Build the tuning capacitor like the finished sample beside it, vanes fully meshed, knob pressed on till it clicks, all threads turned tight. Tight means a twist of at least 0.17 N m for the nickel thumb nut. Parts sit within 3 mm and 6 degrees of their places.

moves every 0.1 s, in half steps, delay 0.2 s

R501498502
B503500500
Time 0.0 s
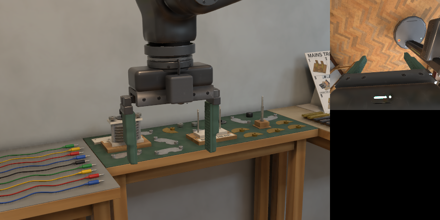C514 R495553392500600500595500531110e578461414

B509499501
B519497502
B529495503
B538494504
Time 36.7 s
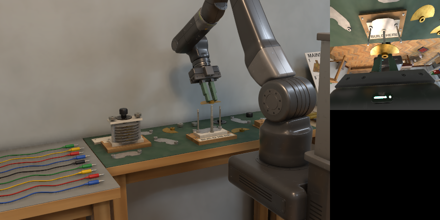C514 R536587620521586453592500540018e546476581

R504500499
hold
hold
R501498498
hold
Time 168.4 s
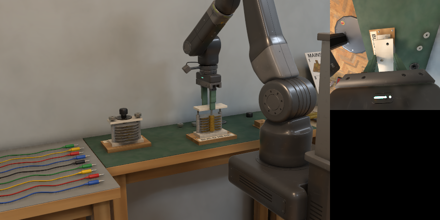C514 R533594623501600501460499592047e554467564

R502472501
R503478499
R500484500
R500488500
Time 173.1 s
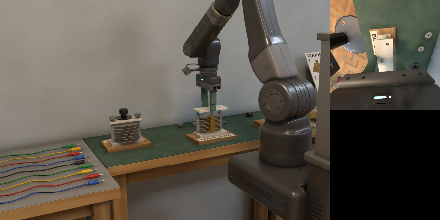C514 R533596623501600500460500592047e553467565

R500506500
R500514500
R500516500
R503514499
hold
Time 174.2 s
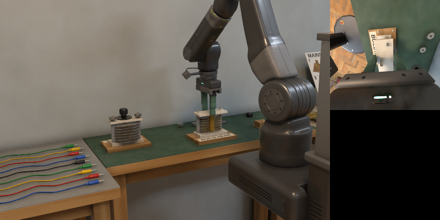C514 R533600623501600500460500592047e551469568

hold
hold
hold
R502494501
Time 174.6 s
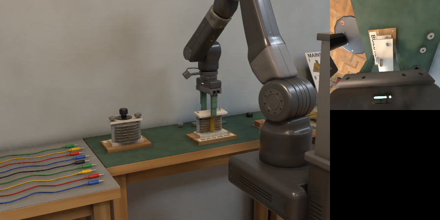C514 R533600623500600500460500592062e551469568

R500470500
R500446500500502500478
R498432512500516500500
R495436528500532500500
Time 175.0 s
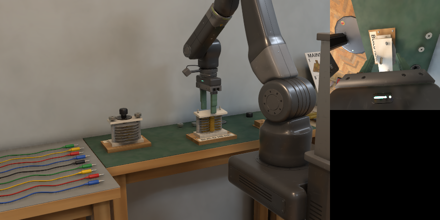C514 R533594623500600500461500592062e554467564

R490460543500548500500
R485486550500558500500
R484500554500562500500
R486502554500562500500
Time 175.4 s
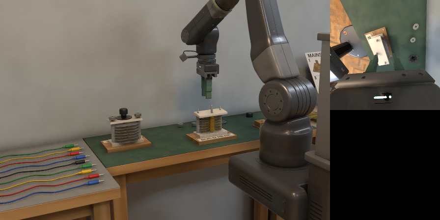C514 R531585631500600500492500600040e555466565

R488500555500562500500
R486498554500562500500
R487498552500562500500
R487502552500562500500
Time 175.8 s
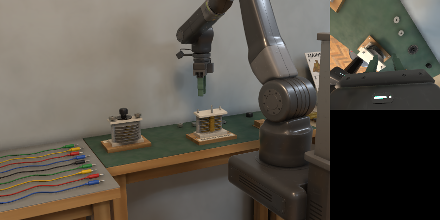C514 R528585643500600500537500593040e551471573

R486508554502562501500
R486520554502562501500
R487546551502558501500
R489572545500552500500
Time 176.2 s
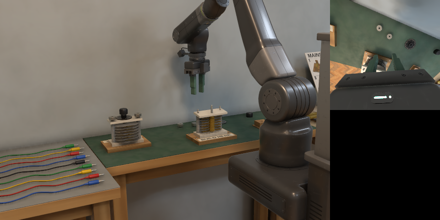C514 R525587655500600500575500566040e548477582

R491590533500540500500
R496596520502524501500
R499584508502512501500
R501564503
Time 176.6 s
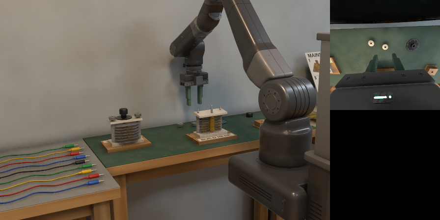C514 R523605663500600500591500541040e542488594

R501536498
hold
hold
hold
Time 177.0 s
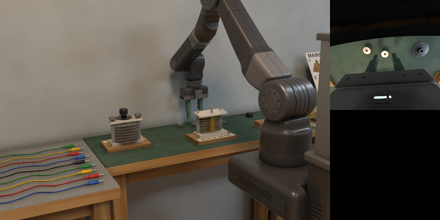C514 R523615663500600500592500540040e540492598

R501520496
R503540492
R502542494
R501530498
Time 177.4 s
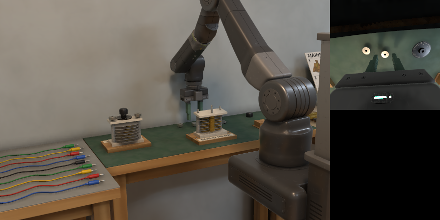C514 R523619663500600500592500540040e539494600

R501516498
hold
hold
R501498498500500500460
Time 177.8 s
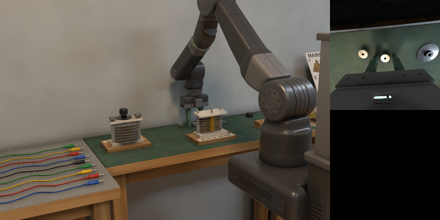C514 R523623663500600500592500540040e538496601

hold
hold
hold
hold
hold
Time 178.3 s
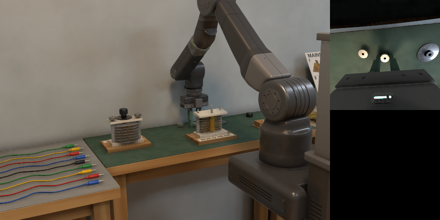C514 R523623663500600500592500540023e538496601

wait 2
R501470498
R501440498
R503412497
R504398493
R511392485
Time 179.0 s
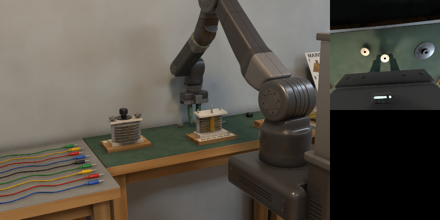C514 R523615662500600500592500540023e541490597

R520396473500498500500
R532412454500496500500
R545430435498494499500
R554456421498494499500
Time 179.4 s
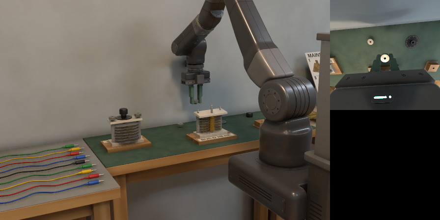C514 R527591657500600501591500541023e548478584

R560480415500494500500
R561494413500494500500
R557500418500494500500
R542510438498494499500
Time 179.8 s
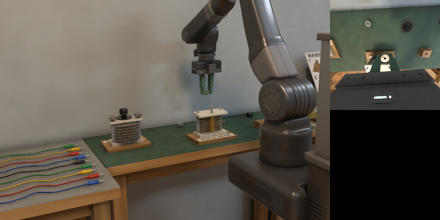C514 R537585642500600500589500545023e557468570

R528520461
R513530481
R504530493
R501520498
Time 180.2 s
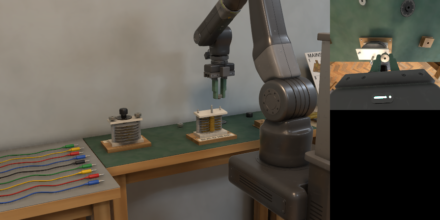C514 R545588630500600500588500548023e560466566

hold
hold
hold
R501504498
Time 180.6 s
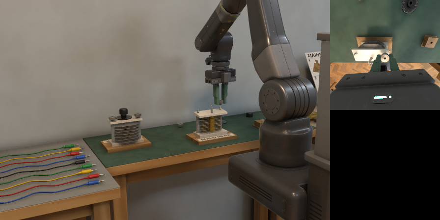C514 R545592630500600500588500548023e559467567

R501510498
R501514498
R501512498
R501508498
hold
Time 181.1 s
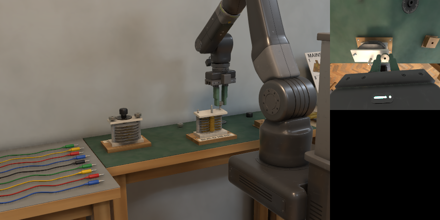C514 R545595630500600500588500548023e558468569

hold
hold
R500498500502454501500
R502500501502408501500
